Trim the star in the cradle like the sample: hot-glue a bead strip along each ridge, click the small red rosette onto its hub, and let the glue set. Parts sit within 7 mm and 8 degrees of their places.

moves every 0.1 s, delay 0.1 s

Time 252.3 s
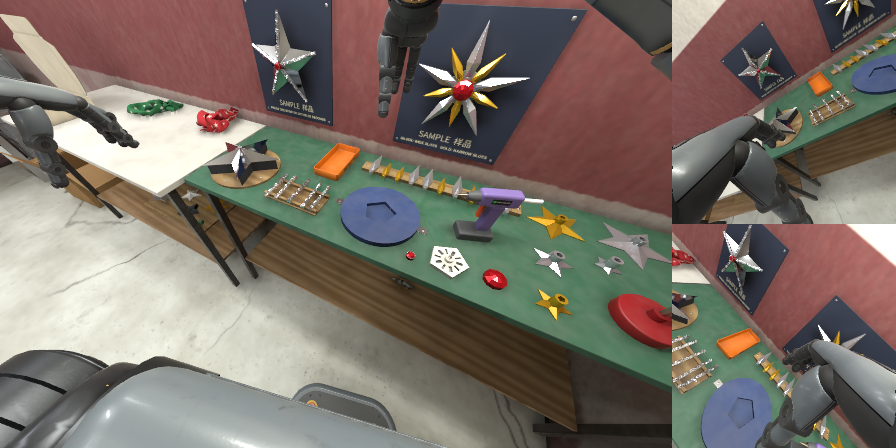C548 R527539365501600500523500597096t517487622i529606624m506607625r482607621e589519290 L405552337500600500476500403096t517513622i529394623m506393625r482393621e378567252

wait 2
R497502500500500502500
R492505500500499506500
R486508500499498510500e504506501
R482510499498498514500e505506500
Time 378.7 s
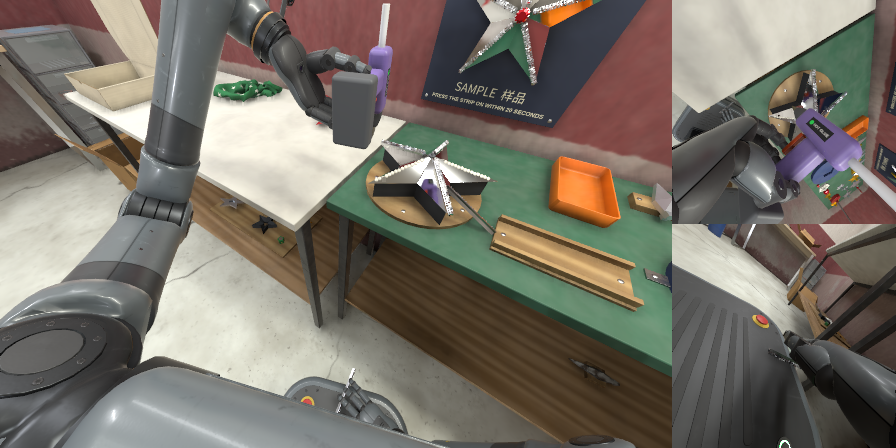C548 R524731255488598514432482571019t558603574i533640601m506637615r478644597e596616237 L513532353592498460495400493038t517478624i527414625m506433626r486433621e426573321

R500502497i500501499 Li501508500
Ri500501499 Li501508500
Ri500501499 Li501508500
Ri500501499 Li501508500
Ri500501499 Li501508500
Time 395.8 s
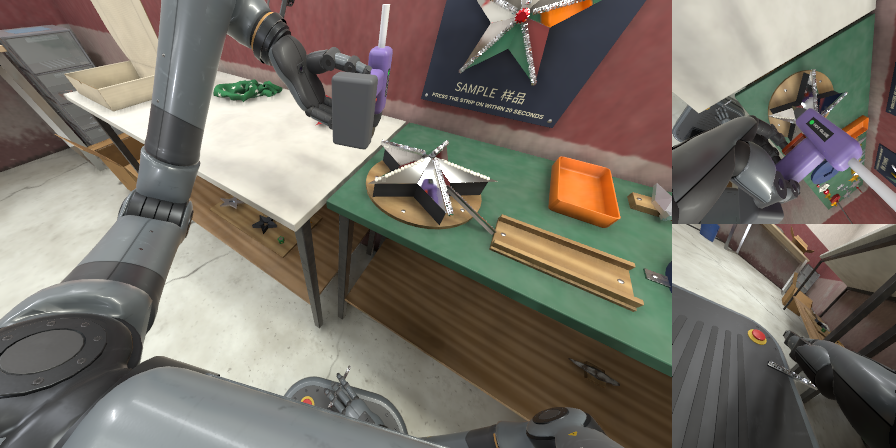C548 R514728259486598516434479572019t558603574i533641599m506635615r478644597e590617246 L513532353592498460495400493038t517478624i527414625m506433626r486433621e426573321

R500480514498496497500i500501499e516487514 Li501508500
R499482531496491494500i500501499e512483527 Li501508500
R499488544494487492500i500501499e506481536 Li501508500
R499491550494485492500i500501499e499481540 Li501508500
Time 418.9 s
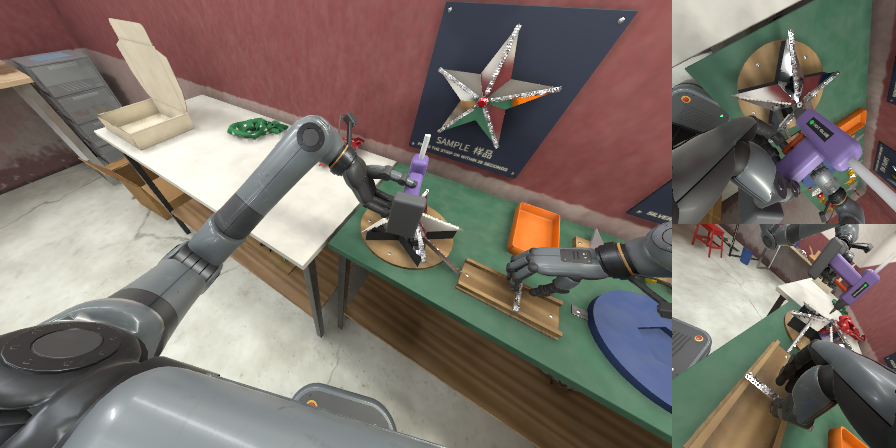C548 R610620311500600500414500551020t517529624i525565625m506565625r486565621e630554215 L541579346592499461495400493038t517478624i527414625m506433626r486433621e433598310

R500505499 Li501508500
R499506499 Li501508500
R499506500 Li501508500
R500505500 Li501508500
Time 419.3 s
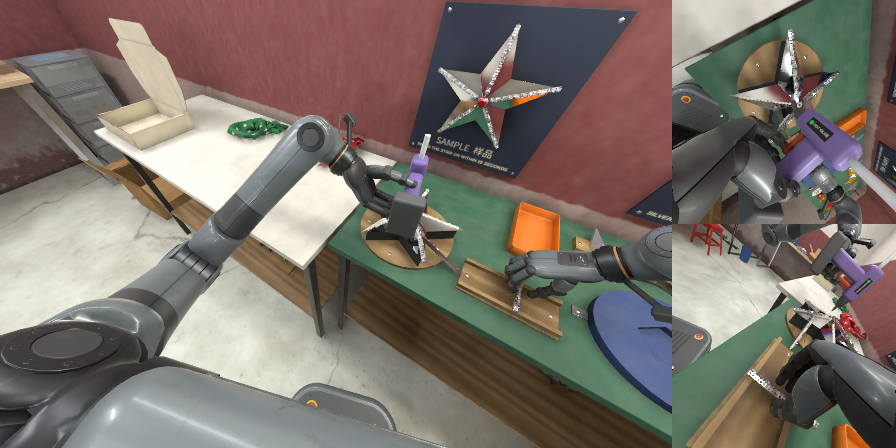C548 R610622311500600500414501551020t517529624i525565625m506565625r486565621e630556215 L541579346592499461495400493038t517478624i527414625m506433626r486433621e433598310

R500505500 Li501508500
R500504499 Li501508500
Li501508500
Li501508500
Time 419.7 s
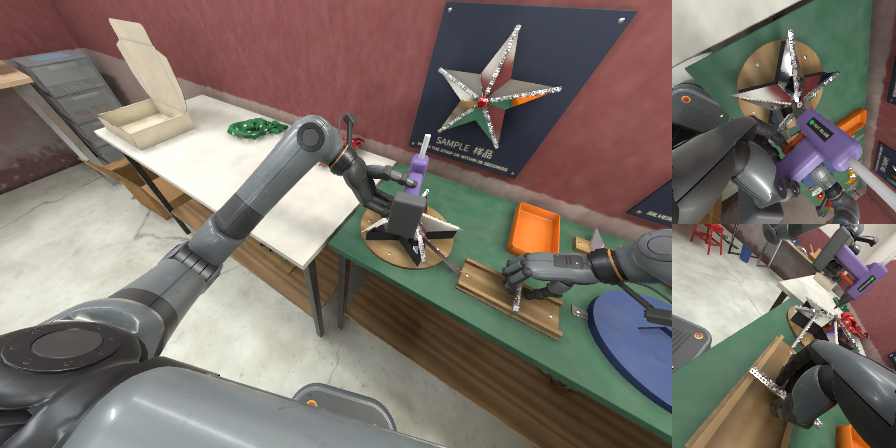C548 R610624311501600500414500551020t517529624i525565625m506565625r486565621e630557215 L541579346592499461495400493038t517478624i527414625m506433626r486433621e433598310

Li501508500
Rt500501500i500499500m500499500r500499500 Li501508500
Rt500505500i500495500m500495500r500496500 Li501508500
L501500500i501508500
Rt500505500i499495500m500495500r500496500 L501501500i501508500
Rt500505500i499494500m500495500r500496500 Li501508500
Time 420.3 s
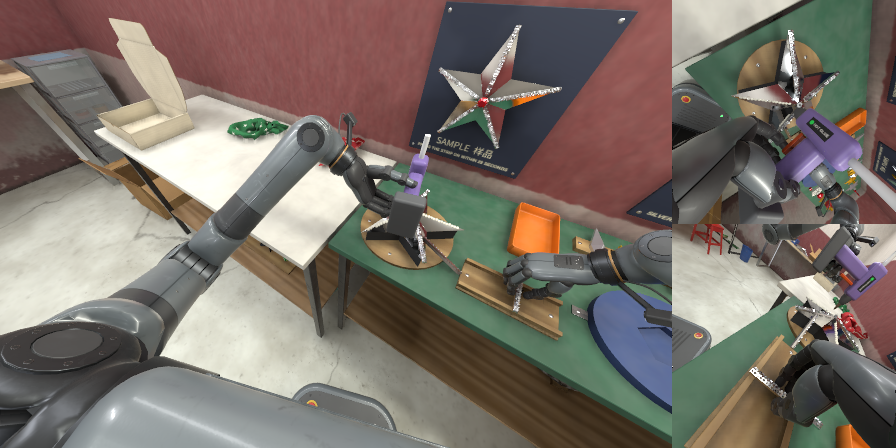C548 R610624311501600500414500551013t517532624i525561625m506562625r486562621e630557215 L541579346592499462495400493038t517478624i527414625m506433626r486433621e433598310

Rt500504500i499494500m500495500r500496500 L500501500i501508500
Rt500499500i500499500m500495500r500496500 Li501508500
R501495499t500505498i500497498m500499499r501493500 L500501501i501508500
R501486499t501512496i500494497m500498498 Li501508500
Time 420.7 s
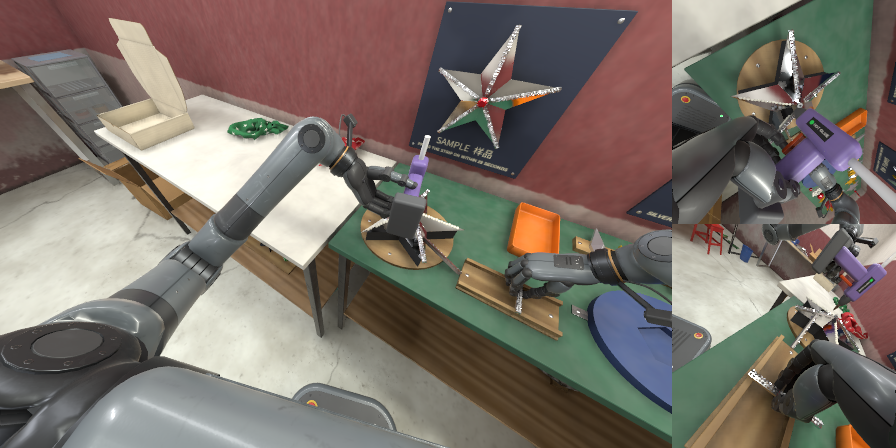C548 R610624311501600500414500551008t517533624i524558625m506557625r486558621e630556215 L541580346592499461495400493038t517478624i527414625m506433626r486433621e433598310

R500476500t502518494i499491497m500498498 Li501508500
R499470500i499491497r500498499 L500500499500500499500i501508500
R499472500m500497499r500497499e499481499 L500500500i501508500
R500479499e499486499 Li501508500
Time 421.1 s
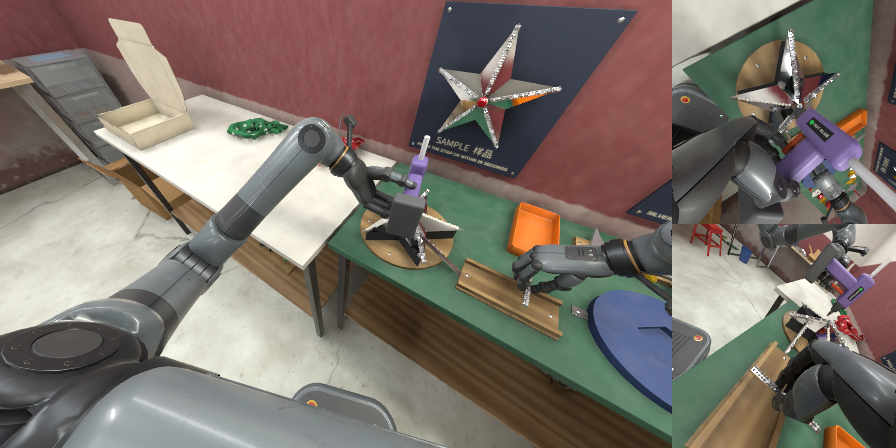C548 R610615311501600500414501551005t517536623i524558625m506557624r487555621e630552214 L541580346592498461495400493038t517478624i527414625m506433626r486433621e433598310

R500488500 L500500500i501508500
R500495500 Li501508500
Li501508500
Li501508500
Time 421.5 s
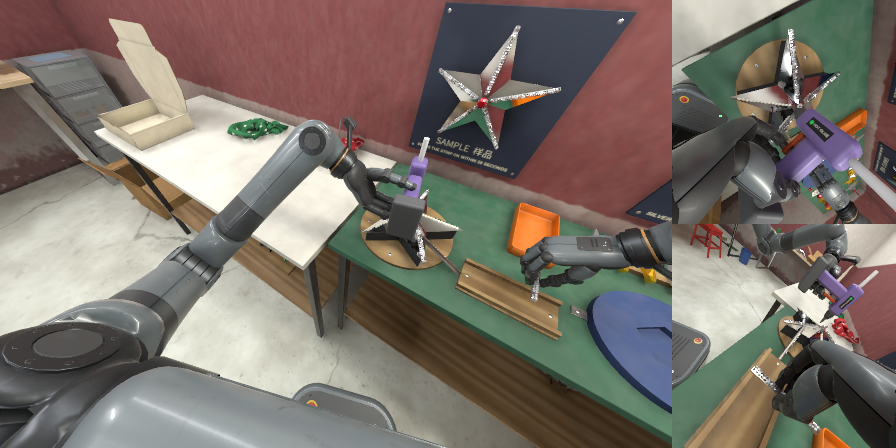C548 R610610311501600500414501551005t517536623i524558625m506557624r487554621e629548214 L541581346592498461495400493038t517478624i527414625m506433626r486433621e433598310

Li501508500
Li501508500
Lt502476493i500513499m500515494r500501500
L500498500t504459483i499524497m500520491r500503499
L498499500500501501500t508445469i498534493m500525487r500504499
L492500498i498531494m500526487r500503499
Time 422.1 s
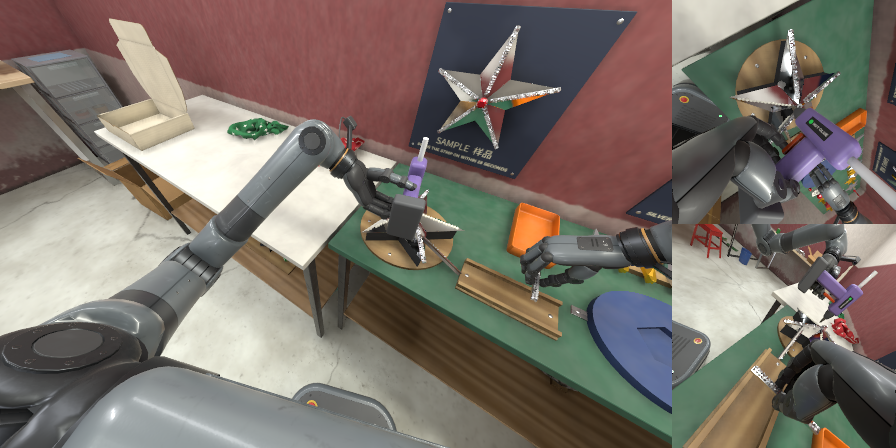C548 R610609311501600500414501551005t517536623i524558625m506557624r487554621e629548214 L541581346592498461495400493034t517476624i527417625m506433626r486434621e433598310

L487502496500500500500t507448470i498528494m500528486r500505498
L484503494t507448471i498528494r500506498
L484503494i498528494r501508498
L485502494
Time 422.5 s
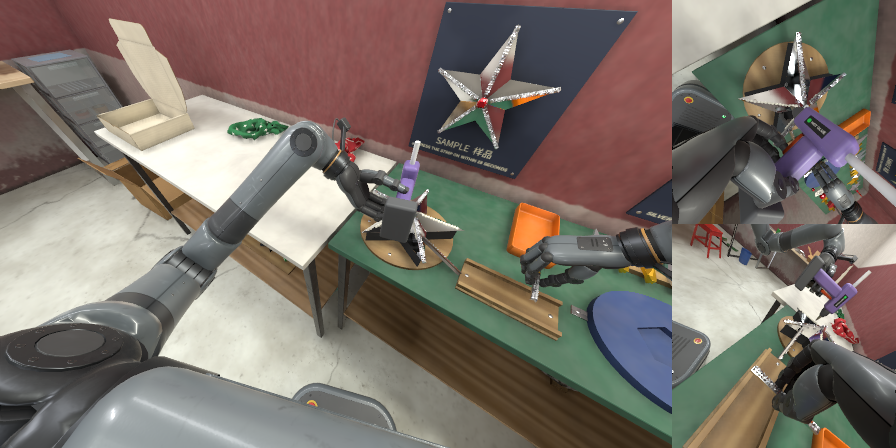C548 R610610311500600500414501551005t517536623i524558625m506557624r487554621e629548214 L536582345592499461495400493033t517474624i527418625m506432626r486433621e429599308

L486503495
L485503495t507448470i498528494r500504499
L485503495
Rt501515495r500496498 L485503494
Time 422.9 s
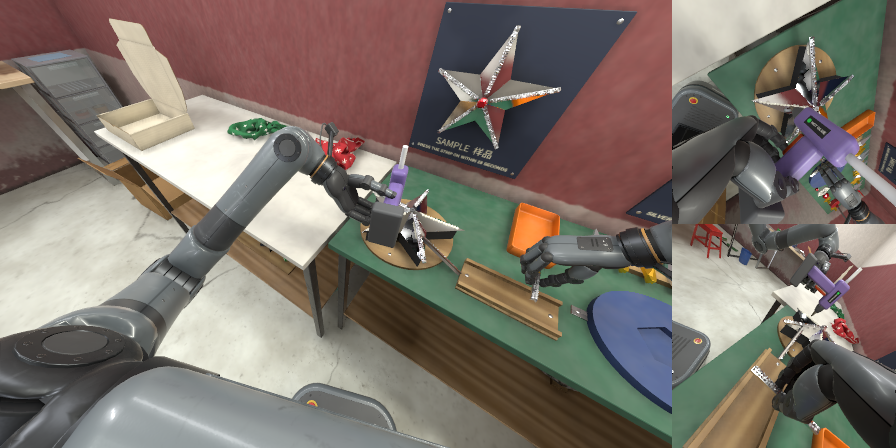C548 R610610311500600500414501551005t517536623i524558625m506557624r487554621e629548214 L530584343592498461495400493033t517474624i527418625m506432626r486434621e424601304

L485503494
L485503494
L485502495
L485502495
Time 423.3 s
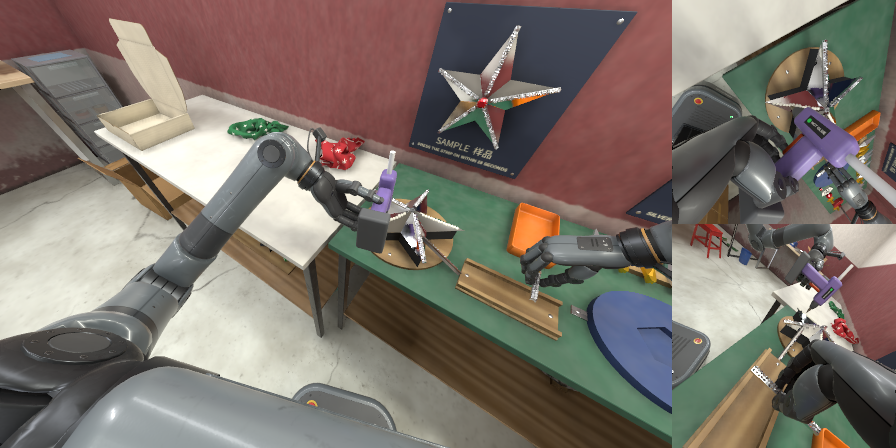C548 R610610311500600500414501551005t517536623i524558625m506557624r487554621e629548214 L523585340592498461495400493033t517474624i527418625m506432626r486433621e418602299

L485503495
L486503494
L488502495
L493501497
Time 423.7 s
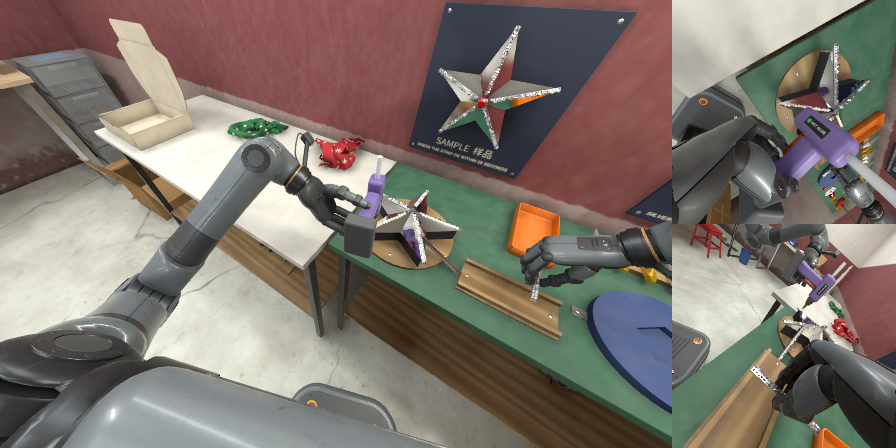C548 R610609311500600500414501551005t517536623i524558625m506557624r487554621e629548214 L517587338592498461495400493033t517474624i527418625m506432626r486433621e414603294

hold
hold
hold
hold
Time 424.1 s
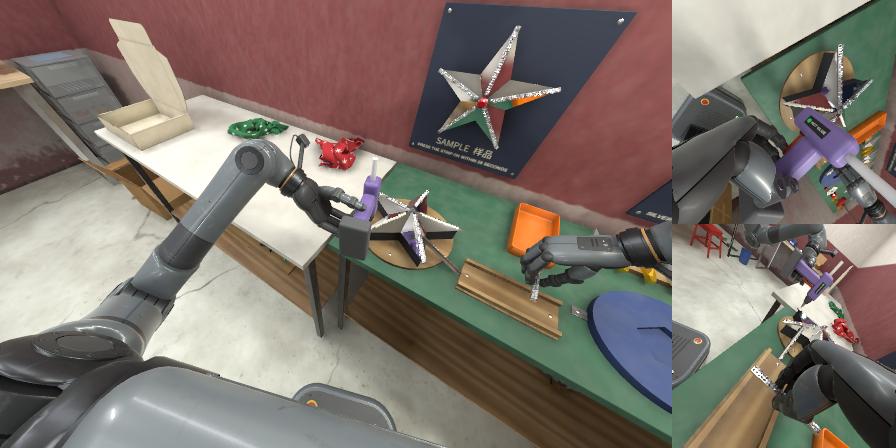C548 R610610311500600500414501551005t517536623i524558625m506557624r487554621e629548214 L515587338592498461495400493033t517474624i527418625m506432626r486433621e413603294

R498488500500501500500 Lt506451473i499526495m500527487
R493477503501502500500 Lt505456479i499522497m500525489
R479475511502504498500t501513496m500499500r500498499e498482503 Lt504462484i500518498m500523490r500504499
R466481519502507497500m500499499 L499498500t503469489i501513499m500521491r500503499
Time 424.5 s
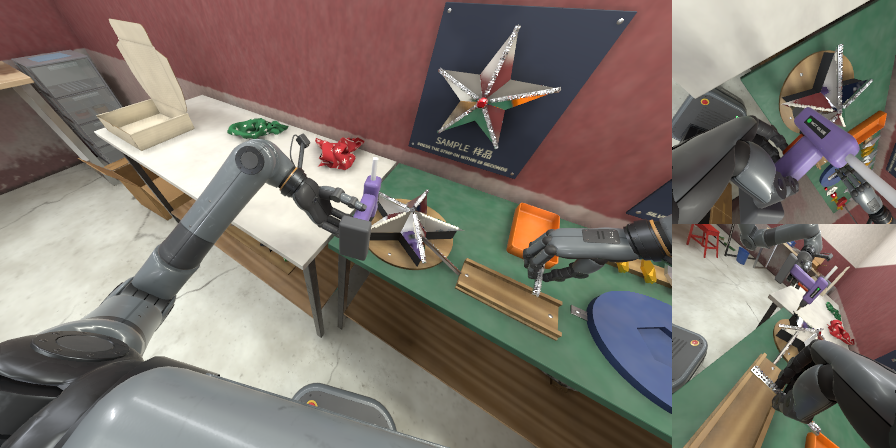C548 R608604312501600501415500553005t517535623i524558625m506557624r487554621e629546214 L515587338592498461495400493033t517474624i527418625m506432626r486433621e413603294

R457489524502510497500i499491497 L499490500t501476493i501509499m500519492
R454496526502511497500 L498481501t501481495i502507500m500517493r500502499
R452499527503510497500i499492497 L495472505t500482496i502507500m500516494
R451500527504510497500 L489469510t501482496i501508500r500501500
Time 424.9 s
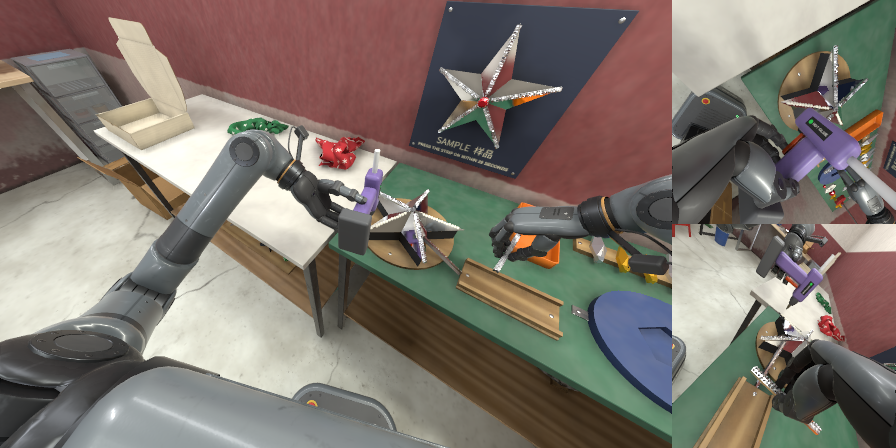C548 R591599322506600502424503565006t517535623i524558625m506557624r487554621e630543220 L515581338592498461495400493036t517477624i527415625m506433626r486434621e414601296

R451500527504510497500 L479477519t501482496i501508500m500514495
R450500528504510496500 L470489526t501482496i501508500
R450500528503510496500 L468497528t501483496i501507500r499500500
R450499527503511497500 L471499525i501507500
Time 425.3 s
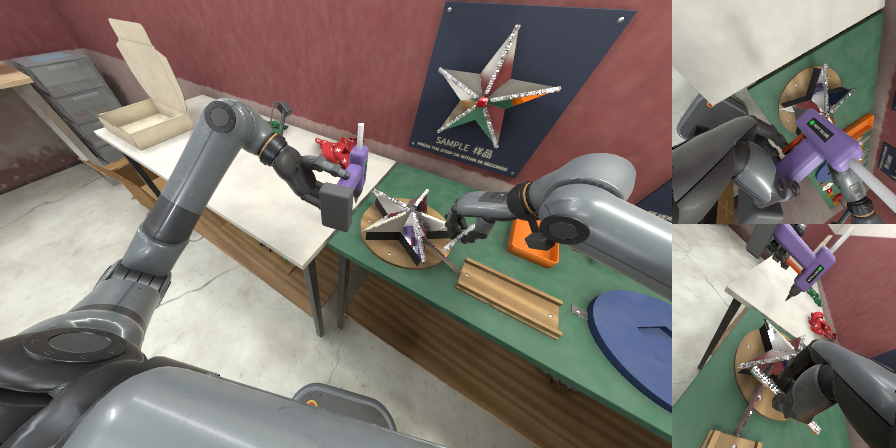C548 R570599334512599506434504575006t517535623i524558625m506557624r487554621e631559237 L505573347592499461496400493037t516478624i527414625m506433626r486434621e412596300

R451499527504511497500 L478499519i501507499
R451500526504510496500 L485499513t501484496i501508499
R450500526504510496500 L493500506i501508499m500513495
R451501525504510496500 Li501508500
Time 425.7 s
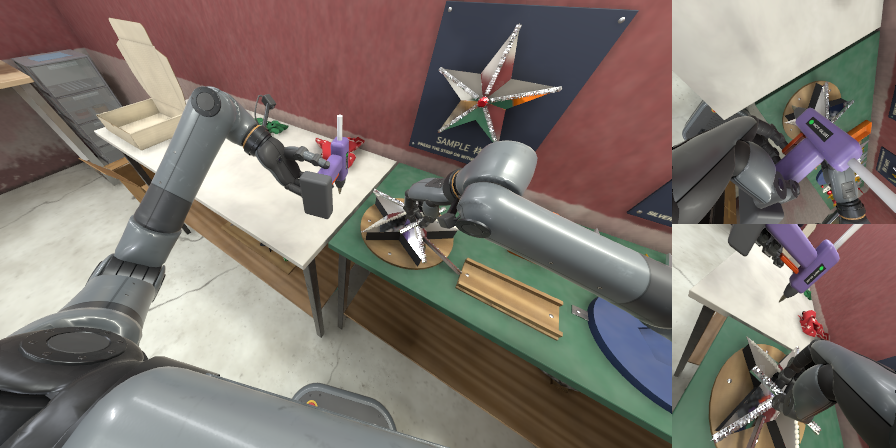C548 R550599346518598507447503585006t517535623i524558625m506557624r487554621e622570261 L497573355592498461495400493038t516478624i527414624m506434626r486433621e411593301

R457510522503509497500 Li501507500
R465520517502507498500 L500499499i501507500
R479525509502504499500 Lt501484497i501508500
R491523502 Li501508500
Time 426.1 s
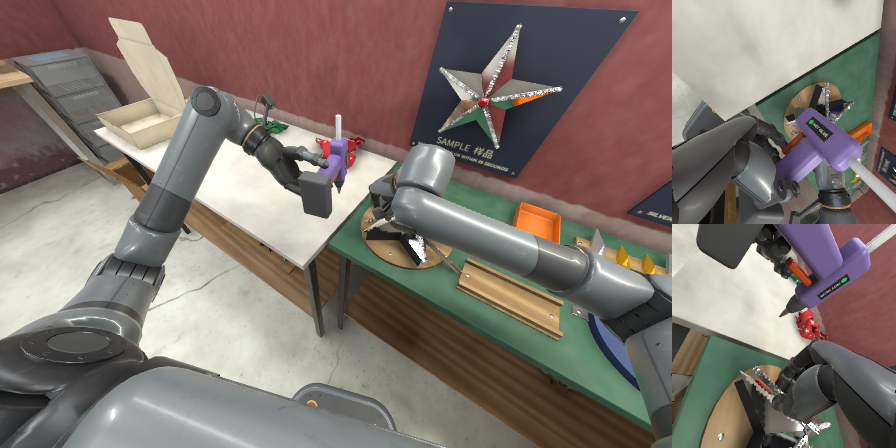C548 R534604354523597508458503591006t517536623i524558625m506557624r487554621e608576279 L497573355592498461495400493038t516478624i527414624m506433626r486433621e411593301

R498514499 Li501508500
Li501508500
Li501508500
Li501508500
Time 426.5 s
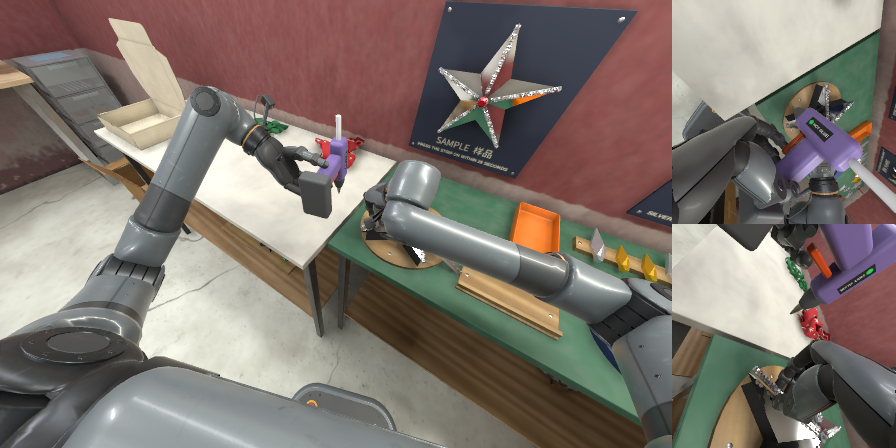C548 R532609355523597509458502591006t517536623i524558625m506557624r487554621e606579279 L496573355592498461495400493038t516478624i527414624m506434626r486434621e411593301

R500500500 Li501508500
R502503500499500499500 Li501508500
R503506500 Li501508500
R502507501 Li501508500
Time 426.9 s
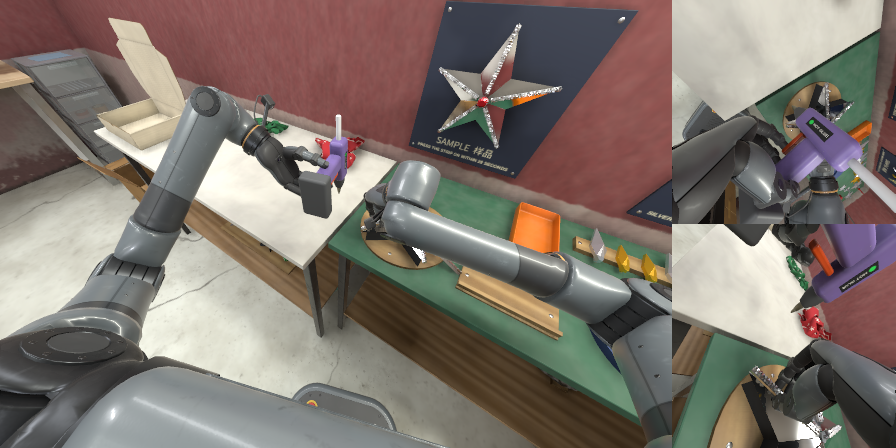C548 R533610355524597508458503591006t517536623i524558625m506557624r487554621e606579279 L496573355592498461495400493038t516478624i527414624m506434626r486434621e411593301

R502507501 Li501508500
R501505500 Li501508500
R501504499 Li501508500
R502505499t500512496m500500501 Lt502484496i501508500
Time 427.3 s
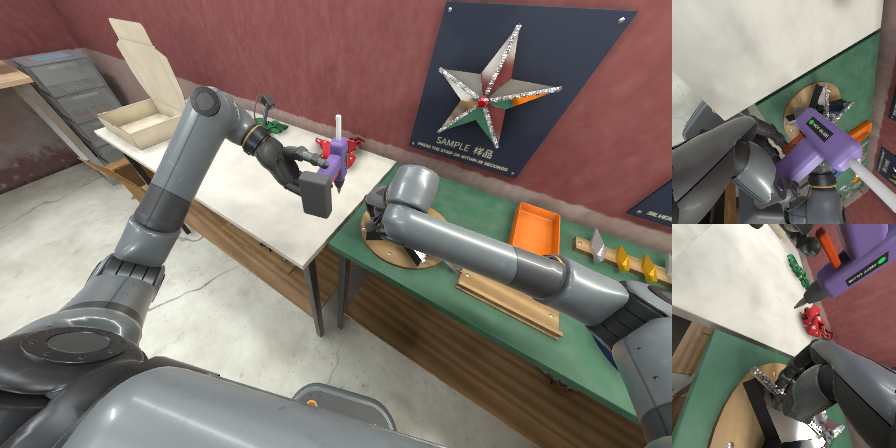C548 R533612355524597509458502591005t517535623i524558625m506557624r487554621e606580279 L496573355592498461495400493038t516478624i527414624m506434626r486434621e411593301

Li501508500
Li501508500
Lt501484497i501508500
Li501508500
Li501508500
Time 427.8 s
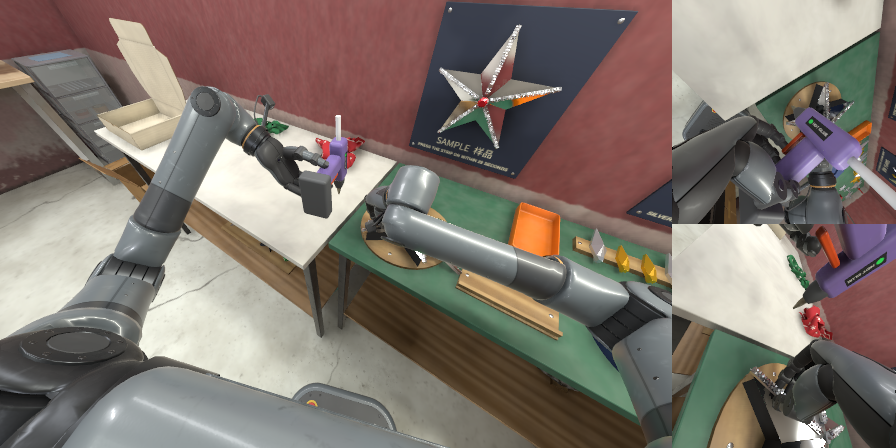C548 R533612355524597509458502591006t517535623i524558625m506557624r487554621e606580278 L497573355592498461495400493038t517478624i527414624m506434626r486434621e411593302

Li501508500
Li501508500
R501504499 Li501508500
Li501508500
Li501508500
R502505499 Li501508500
R502506499 Li501508500
R502507499 Li501508500
R502508499 Li501508500
R503508499 Li501508500
Li501508500
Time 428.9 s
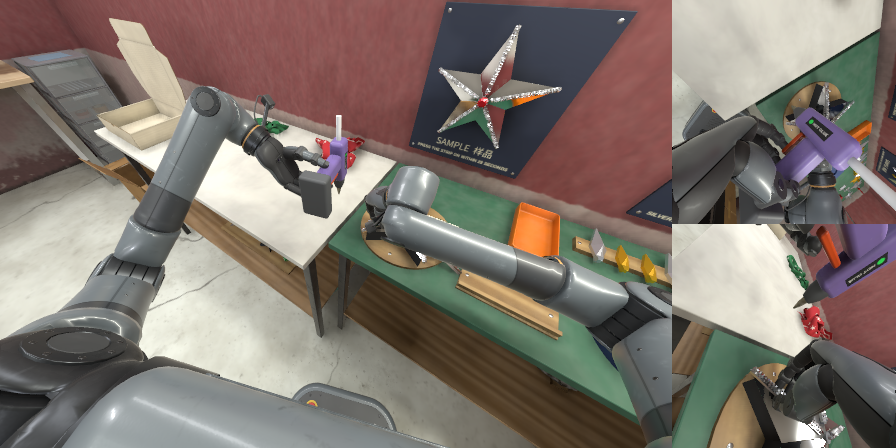C548 R534612356524597510458501591006t517535623i524558625m506557624r487554621e606580279 L497573355592498461495400493038t517478624i527414624m506434626r486434621e411593302

Li501508500
Li501508500
Li501508500
Li501508500
Rt502513496m500503500r500497498 Li501508500
Ri499494498 Li501508500
Li501508500
R502508500t501512496m500503500r500497499 Li501508500
Rm500503500 Li501508500
Li501508500
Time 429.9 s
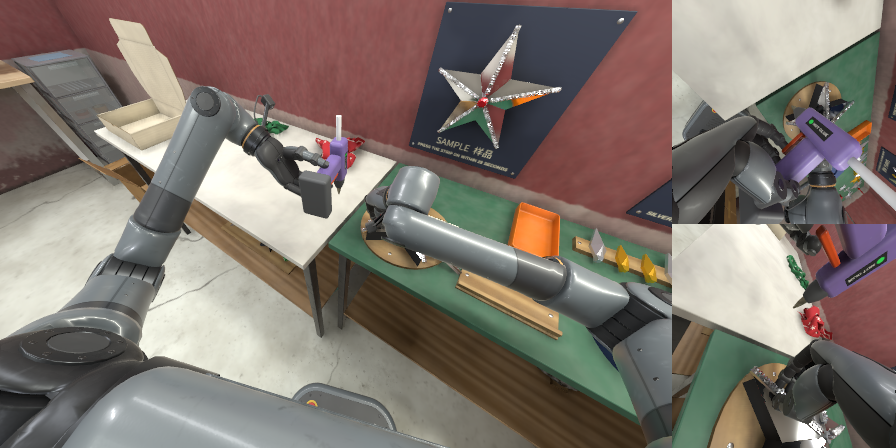C548 R533613356523597509458501591007t517535623i524558625m506561624r487554620e606580279 L497573355592498461495400493038t517478624i527414624m506434626r486434621e411593302

Ri500496498m500503499 Li501508500
Li501508500
Li501508500
Li501508500
Li501508500
Li501508500
Li501508500
Rt501509497i500496499m500503500r500498499 Li501508500
Rt500503499i500499500m500501500r500499500 Li501508500
Rt500499500i500501500r500501500 Li501508500
R502506499t500499500r500501500 Li501508500
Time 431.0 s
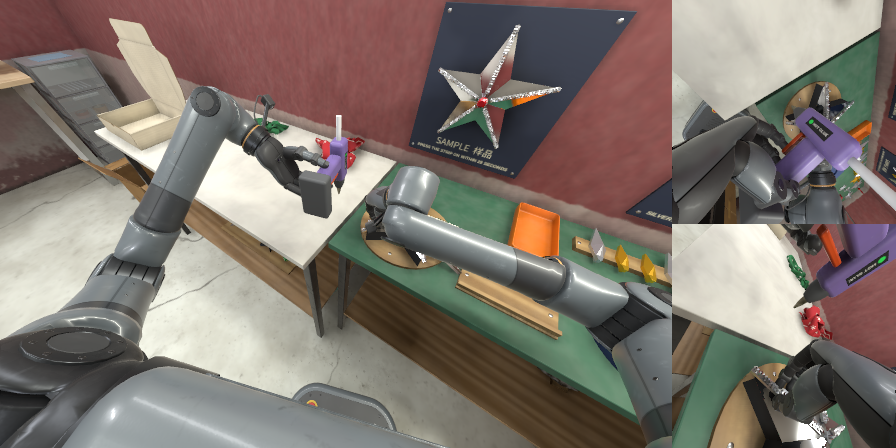C548 R534613356524597509458502591011t517535623i525559624m506566623r487554620e606580279 L497573355592498461495400493038t517478624i527414624m506434626r486434621e411593302

R501503499i500501500m500498500 Li501508500
R500498499m500497500 Li501508500
R499494498m500496500 Li501508500
R498490498m500496500 Li501508500
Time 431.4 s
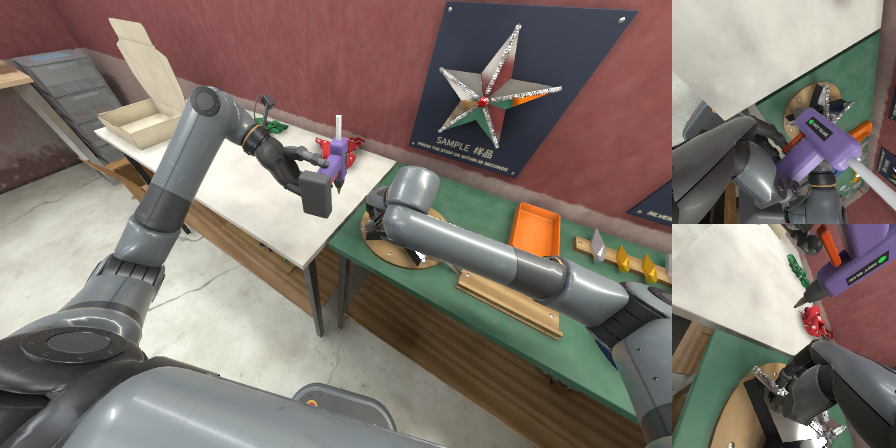C548 R533613355524597508458503591012t517534623i525561624m506564623r487556620e606580278 L496573355592498461495400493038t517478624i527414624m506434626r486434621e411593301

R497489498 Li501508500
R498492499 Li501508500
Rt500497500i500501500m500500501r500505500 Li501508500
Ri500502500m500502501r499507500 Li501508500
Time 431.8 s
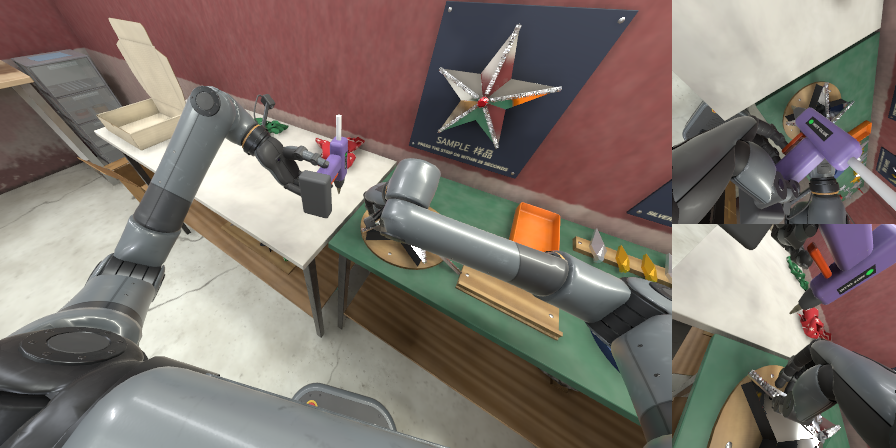C548 R533609355524597508458503591010t517534623i525561625m506560623r487555620e606579279 L496573355592498461495400493038t517478624i527414624m506434626r486434621e411593301

Rm500502501 Li501508500
Rt500503500i500497500m500499501r500498501 Li501508500
Rt500505500i500496500m500496501r500497501 Li501508500
Ri500495500r500496500 Li501508500
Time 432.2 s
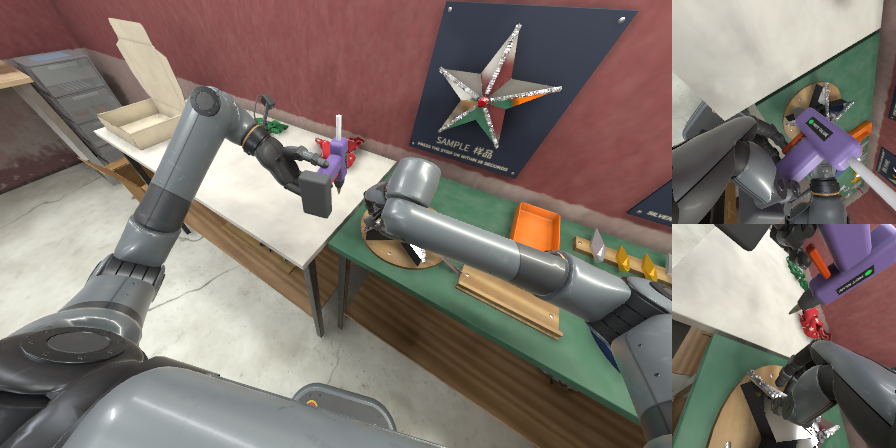C548 R533609355524597508458503591014t517532623i525562625m506562624r486561621e606579279 L496573355592498461495400493038t517478624i527414624m506434626r486434621e411593301

Rt500504500i500495500m500495500r500494500 Li501508500
Rt500504500i500495500m500494500 Li501508500
Ri500495500m500494500r500495500 Li501508500
R500501500t500504500i500495500m500495500r500497500 Li501508500
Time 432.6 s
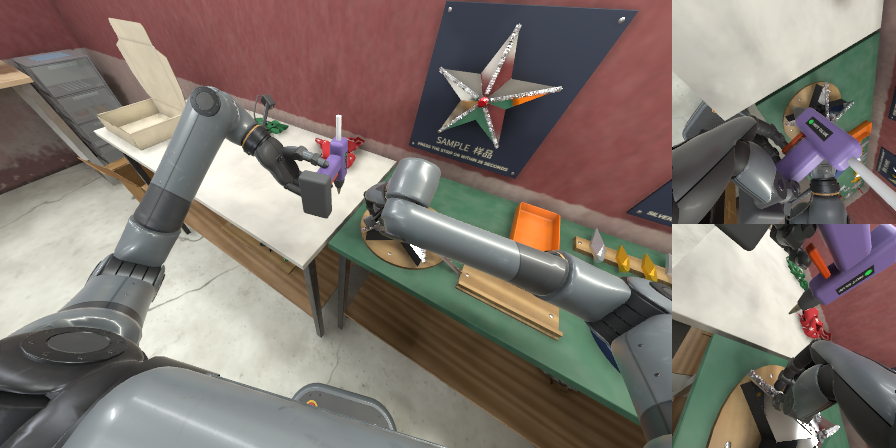C548 R533609355524597508458503591002t517537623i524556625m506556625r487555621e606579279 L496573355592498461495400493038t517478624i527414624m506434626r486434621e411593301

R500502500t500504501m500499500 Li501508500
R501504499t500501499i500499499m500498499r500495500 Li501508500
Rt501505498i500497498m500498499 Li501508500
R501504499m500498499 Li501508500
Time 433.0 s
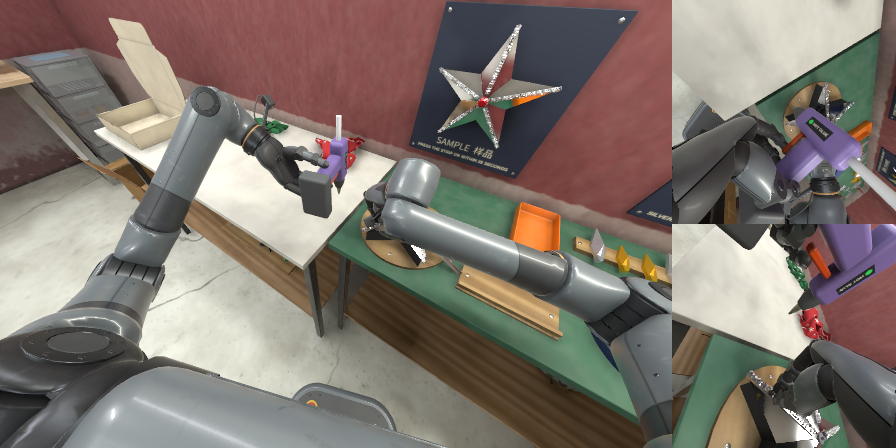C548 R533609355524597509458502591000t517540624i524552625m506553625r487550621e606579279 L497573355592498461495400493038t517478624i527414624m506434626r486434621e411593301

Li501508500
R502504499 Li501508500
Li501508500
Li501508500
Li501508500
R502505498 Li501508500
Li501508500
Li501508500
Li501508500
Li501508500
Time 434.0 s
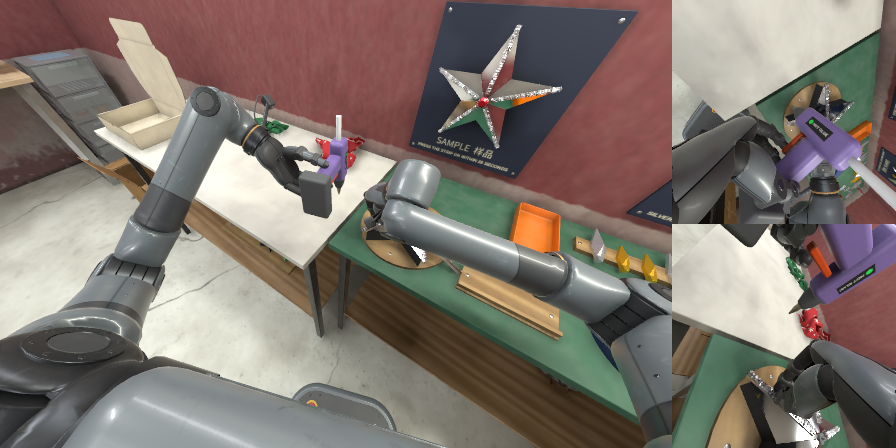C548 R533609355524597509458502591000t517541623i524552624m506552624r487548621e606579279 L497573355592498461495400493038t517478624i527414624m506434626r486434621e411593301

Li501508500
Li501508500
R501502498t500503499 Li501508500
R500492497498501500500t500499500i500501500m500502500r500504500 Li501508500
R499481496498502502500t500491500i501508500m500509500r499509500 Li501508500
R505479495497506505500t500487500i501513500m500513500r498520502 Lt500484496i501508500
R515486493495511507500t500488500i501512500m500512500r499515500 Li501508500
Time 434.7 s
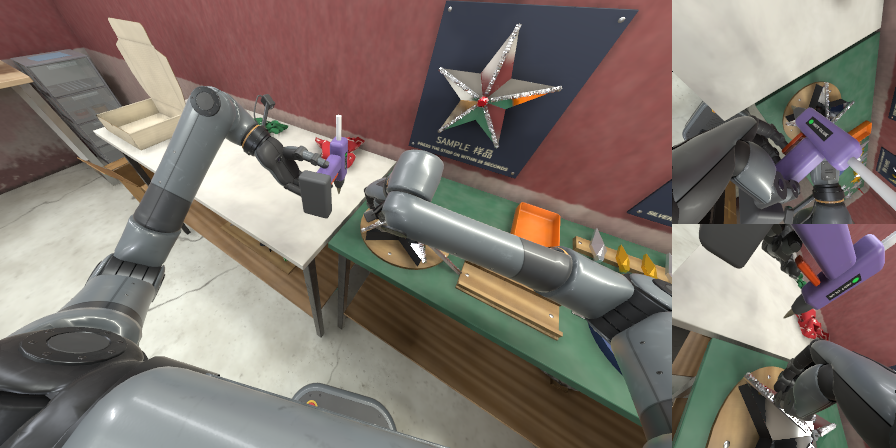C548 R533604354521598505462503592008t517535623i525559624m506560624r487557621e606577280 L496573355592498461495400493038t517478624i527414624m506434626r486434621e411593301

R520492492494513509500r499510500 Li501508500
R521494492494514510500r500503499 Lt501484497i501508500
R522495492494514510500 Li501508500r500501500
R521495492494513509500 Li501508500
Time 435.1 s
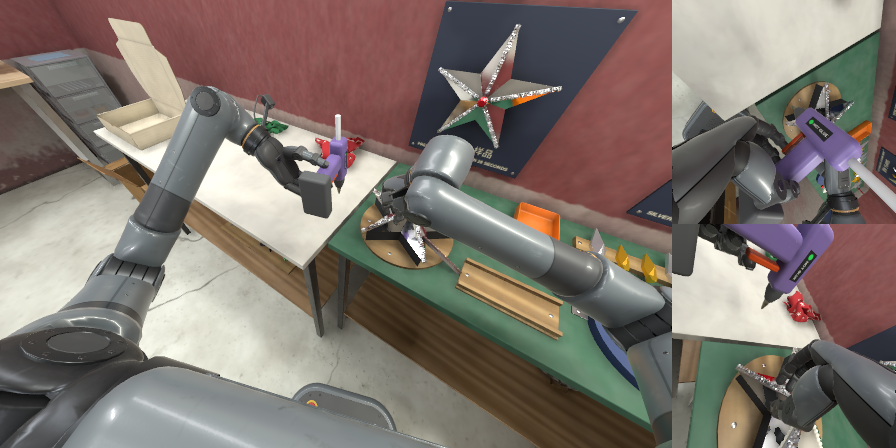C548 R540601350509600495478507597022t517528623i525566624m506566624r486566621e609578276 L496573355592498461495400493038t516478624i527414624m506434626r486434621e411593301

R521495492494513509500 Li501508500
R521495492493514510500 Li501508500
R521495492493514510500e511499485 Li501508500
R522495492494513509500 Li501508500
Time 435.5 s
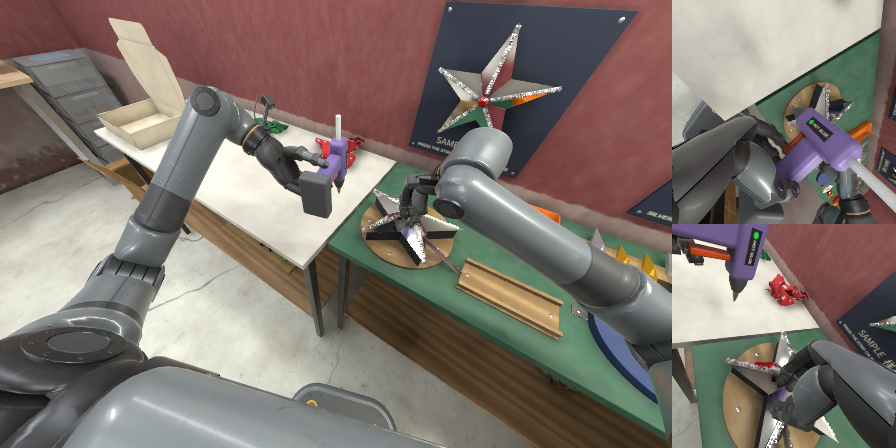C548 R549599347492599485496514599022t517528623i525566624m506566624r486567621e614580269 L496573355592498461495400493038t516478624i527414624m506434626r486434621e411593301

R522495492494513509500 Li501508500
R521495492494514509500 Li501508500
R521495492494514509500 Li501508500
R521496491494513510500 Li501508500
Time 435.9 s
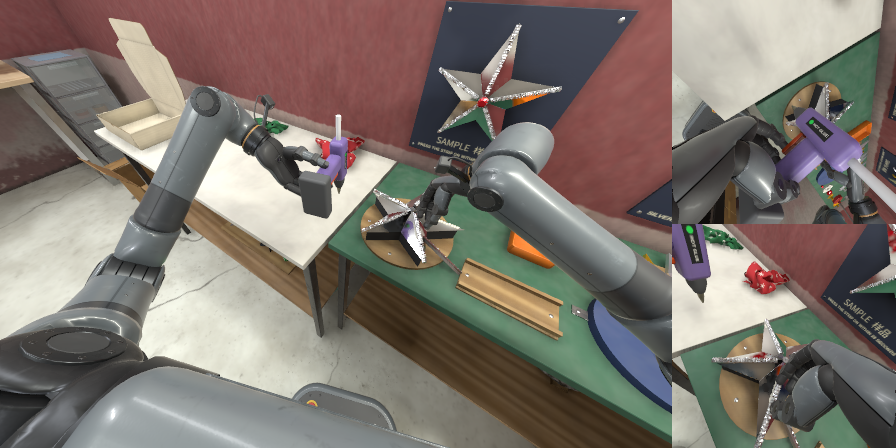C548 R557597343475595480514524596022t517528623i525566624m506566624r486567621e618579262 L496573355592498461495400493038t516478624i527414624m506434626r486434621e411593301

R522496491494513510500
R522497491493513509500
R522503491493514509500
R520513492494513509500
